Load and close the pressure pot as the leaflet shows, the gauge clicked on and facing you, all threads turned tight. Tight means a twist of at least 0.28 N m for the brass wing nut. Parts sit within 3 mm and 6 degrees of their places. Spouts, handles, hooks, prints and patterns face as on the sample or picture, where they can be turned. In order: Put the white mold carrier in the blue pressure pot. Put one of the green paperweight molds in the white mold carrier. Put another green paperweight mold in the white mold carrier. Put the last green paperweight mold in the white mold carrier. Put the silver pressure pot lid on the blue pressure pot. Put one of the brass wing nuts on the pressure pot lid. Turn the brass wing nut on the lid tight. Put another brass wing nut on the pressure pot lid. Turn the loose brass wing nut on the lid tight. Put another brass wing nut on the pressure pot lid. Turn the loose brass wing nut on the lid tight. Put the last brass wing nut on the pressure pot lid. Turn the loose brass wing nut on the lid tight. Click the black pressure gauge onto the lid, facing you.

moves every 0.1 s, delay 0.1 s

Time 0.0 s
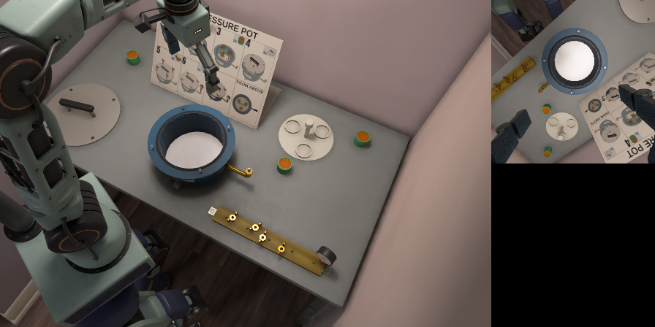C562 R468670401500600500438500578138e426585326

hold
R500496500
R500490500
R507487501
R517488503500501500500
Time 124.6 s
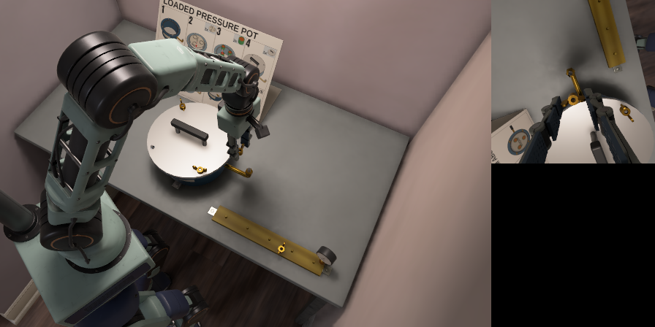C562 R492721387500600500444500417039e455595332

R485489548
R487496541
R492505527
R497512510
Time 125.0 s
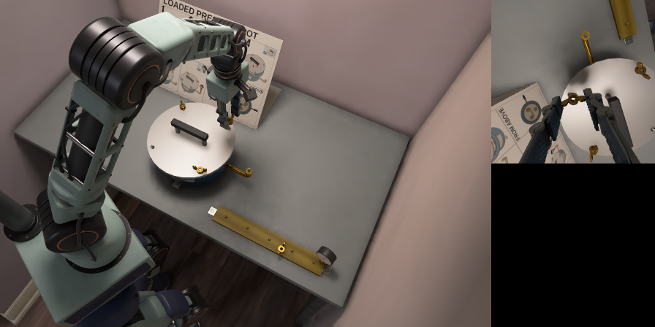C562 R486717407500600499444499417039e457598341

R500510501
hold
hold
hold
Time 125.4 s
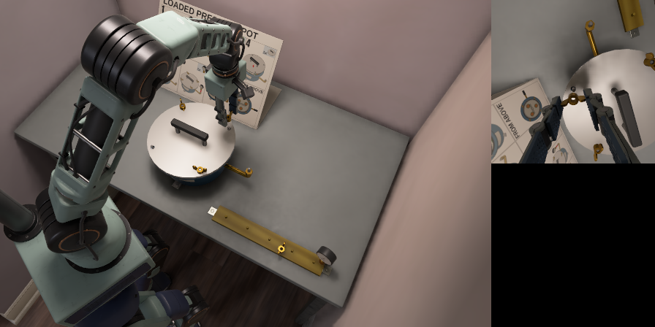C562 R486720408500600500444500417039e458599342

R501506499
R501513499
R500515499
R500514500
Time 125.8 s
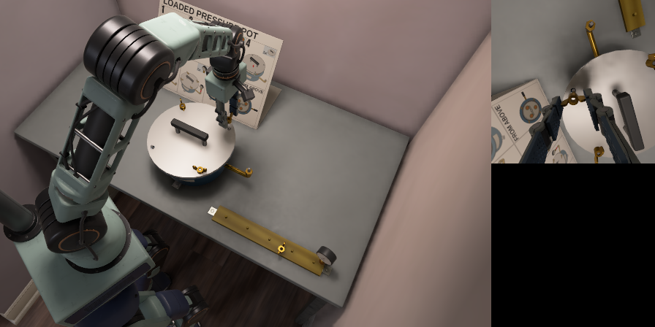C562 R486724407500600500444500417039e459600343

R500513500
R500513500
R500511500
R500509500
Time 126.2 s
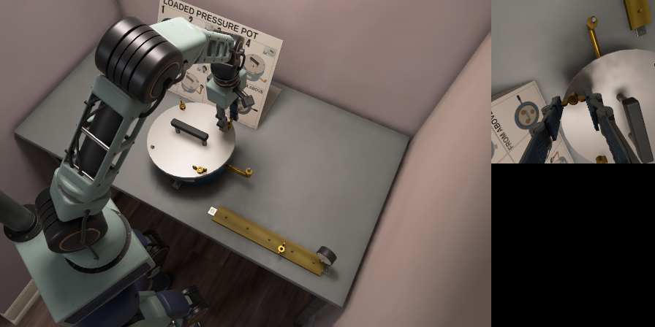C562 R486730407500600500444500417039e462603345

R500506500
hold
hold
R500503500500520500500
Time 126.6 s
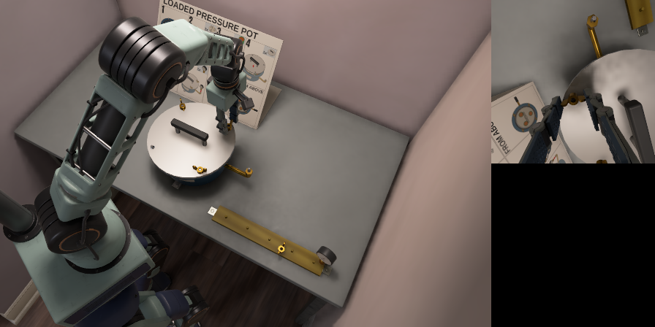C562 R486731407500600500444500417039e462603346

R500503500500540500500
R500502500500549500500
R500502500500550500500
R500502500500550500500
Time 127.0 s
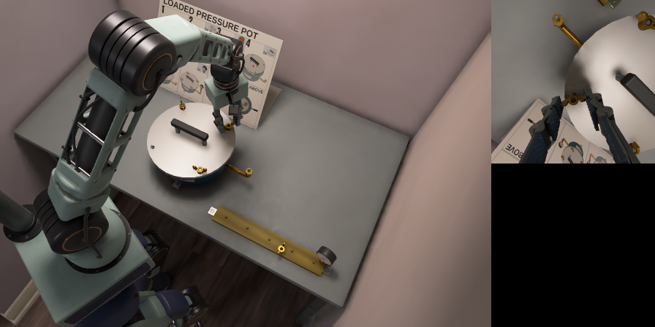C562 R486731407500600500405500468039e457601349

R500502500500550500500
R500502500500551500500
R500502501499547500510
R500502501499530500500
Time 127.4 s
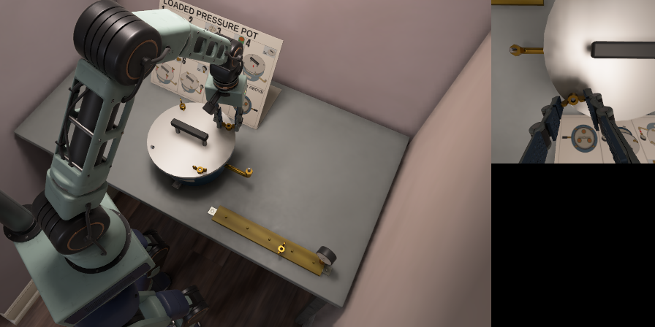C562 R486731407500600500408500538039e452601353

R500502500500511500500
hold
R500499501
R503497507
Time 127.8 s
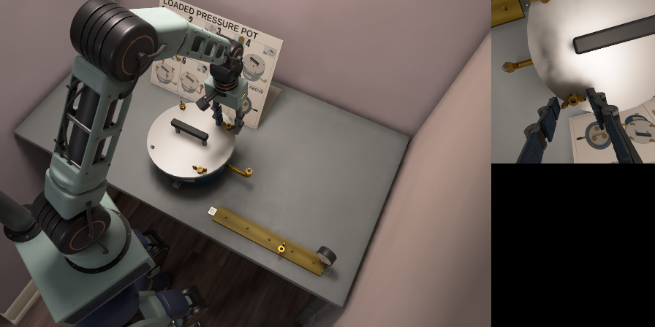C562 R486731407500600500412500547049e451601353

R507494513
R507494514
R506496511500500500460
R504498506500500500460
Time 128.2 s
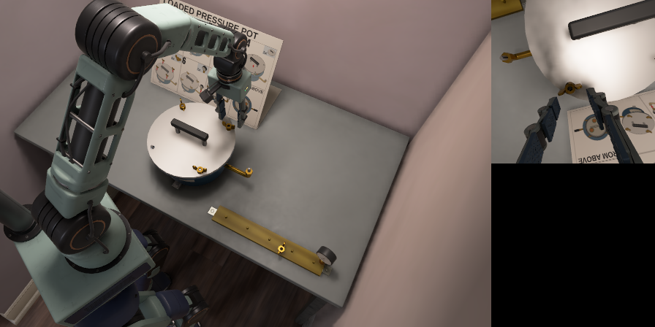C562 R488729413500600500412500547048e452602356

R502500502500500500460
R500500501500500500460
hold
R500500500
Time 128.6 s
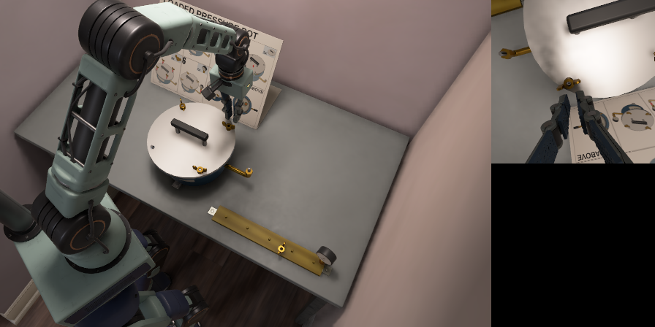C562 R489729413500600499412500547000e453603356

hold
hold
hold
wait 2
R501500498
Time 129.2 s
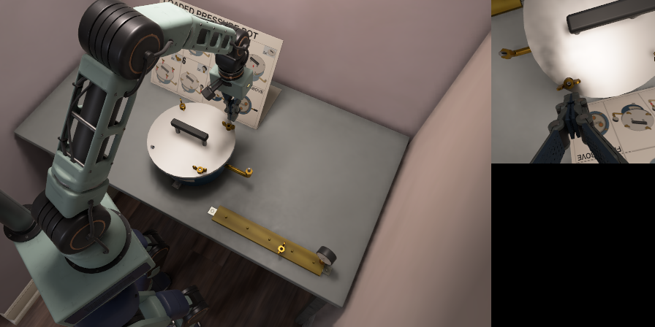C562 R489729413500600500412500547000e453603356

R508500489
R514500479
R506500473
R490500473
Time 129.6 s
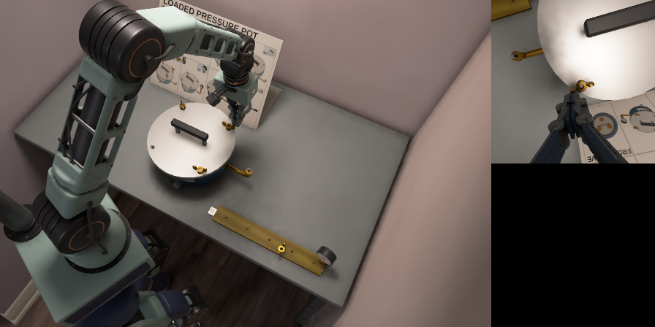C562 R492729406500600500412500547000e453601352

R475500481
R469500494
R471501511
R479501524
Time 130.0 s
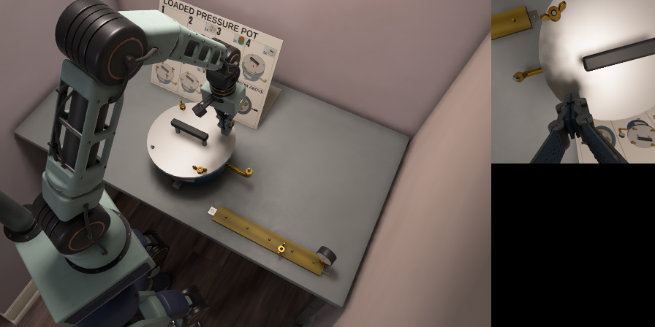C562 R481729402500600500412500547000e448597349

R496501532
R511501531
R524500520
R530500504
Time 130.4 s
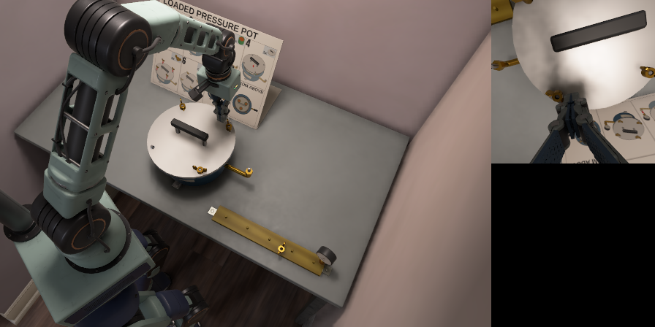C562 R484729414500600499412500547000e451602356

R529500487
R522500476
R505501469
R489500470
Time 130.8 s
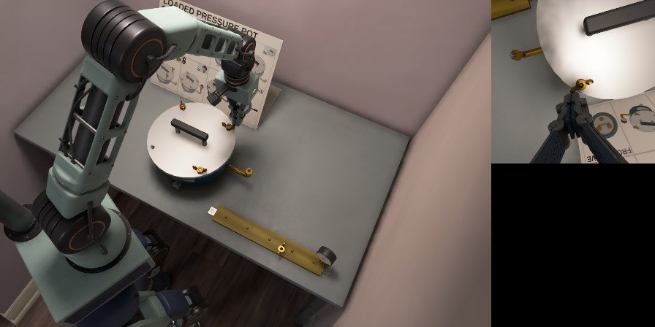C562 R492729406500600500412500547000e454601352

R475500480
R469500496
R471501513
R479501524
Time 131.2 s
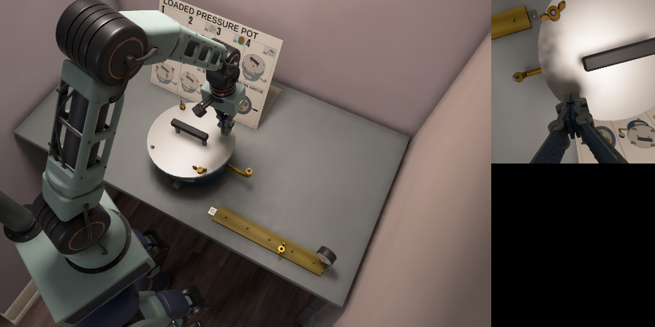C562 R481729403500600500412500547000e448597350

R495501531
R512500530
R525500519
R531501504
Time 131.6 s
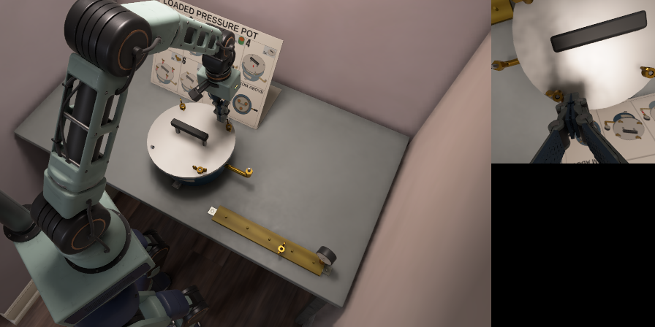C562 R484729414500600499412500547000e451602356

R529501487
R521500476
R504500469
R488500470
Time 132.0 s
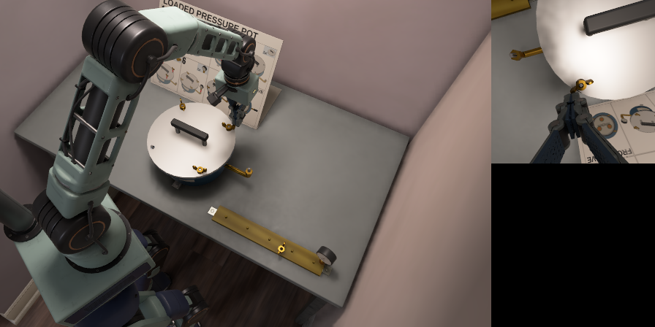C562 R492729406500600500412500547000e454601352

R475501480
R469501495
R471501513
R479500525
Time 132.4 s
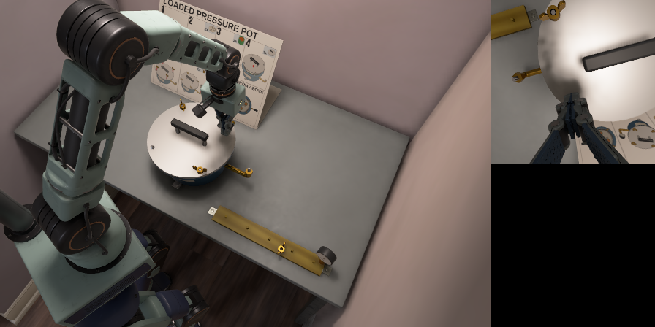C562 R481730402500600500412500547000e448597350

R498500529
R513499525
R513493515
R507489504501500500532
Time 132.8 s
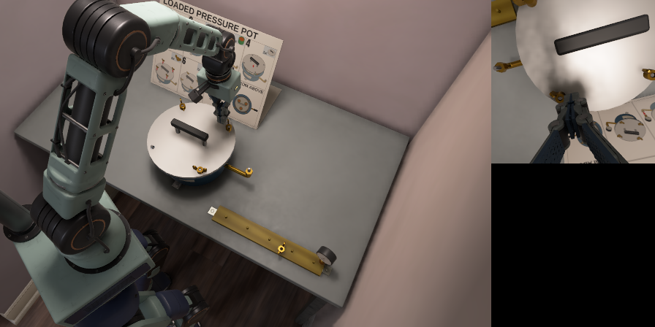C562 R483728412500600499412500547000e449601355

R506487490
R509492482
R508497487
hold
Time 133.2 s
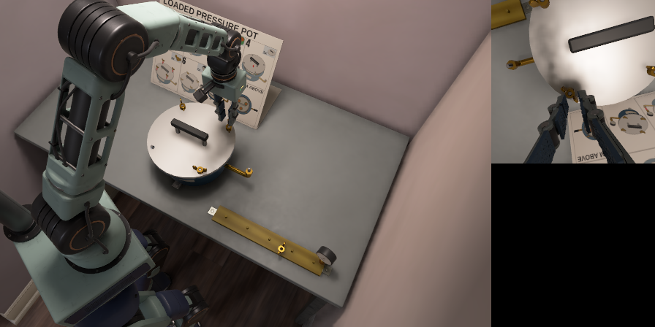C562 R486725407500600500412500547032e449598351

hold
hold
hold
hold
R500504500
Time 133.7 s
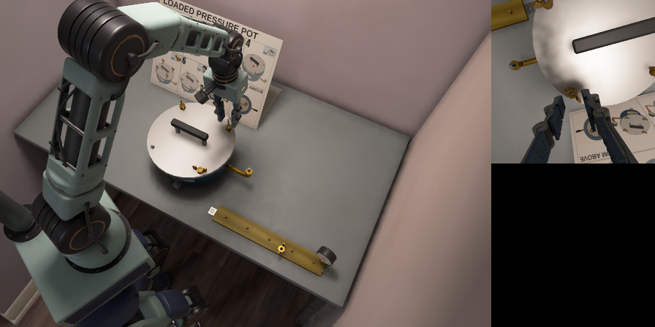C562 R486725407500600500412500547032e449598351

R500508500
R501513500
R501515500
R500513500
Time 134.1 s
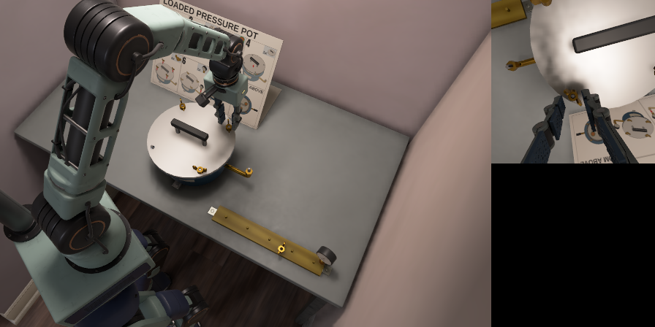C562 R486730407500600500412500547032e451600353

R500509500
R500505500
hold
hold
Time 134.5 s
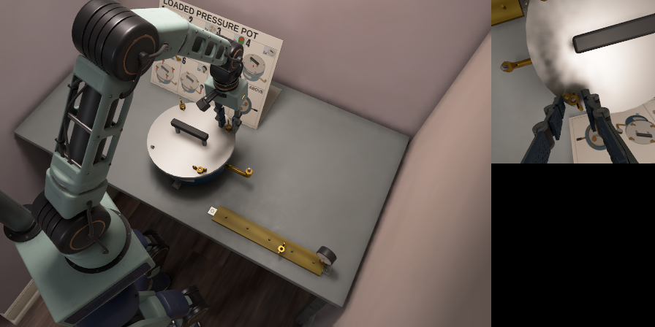C562 R486732407500600500412500547032e452601354

R500500500500500500477
hold
hold
hold
hold
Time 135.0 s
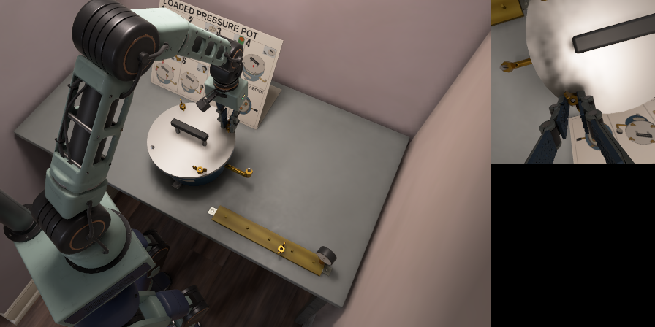C562 R486732407500600500412500547016e452601354

hold
R500499500500504500500
R500499500500523500500
R500499500500543500500
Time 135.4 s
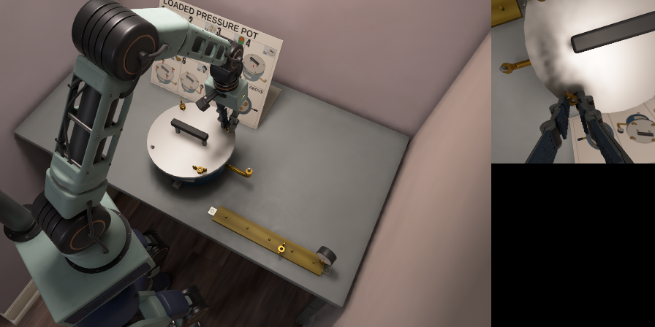C562 R486732407500600500419500559016e451601355

R500499500500553500500
R500499500500551500500
R500499500500532500500
R500499500500512500500
